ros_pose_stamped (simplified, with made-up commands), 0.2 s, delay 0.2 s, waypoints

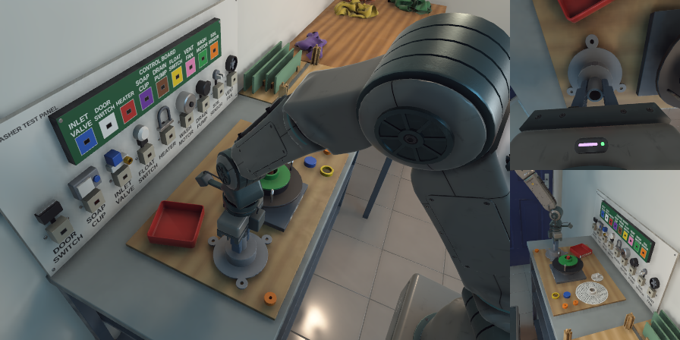R 506 1 910, 0 0 -100, 11 -99 0, 25. Base. Camera 275 358 1527, 36 -63 -69, -85 -53 4
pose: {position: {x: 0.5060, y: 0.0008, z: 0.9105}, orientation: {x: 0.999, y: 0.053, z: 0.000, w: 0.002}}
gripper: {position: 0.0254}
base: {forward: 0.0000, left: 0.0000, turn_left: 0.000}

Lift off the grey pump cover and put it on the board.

pose: {position: {x: 0.5051, y: 0.0009, z: 0.9014}, orientation: {x: 0.998, y: 0.056, z: 0.001, w: 0.001}}
gripper: {position: 0.0007}
base: {forward: -0.0003, left: 0.0000, turn_left: 0.000}
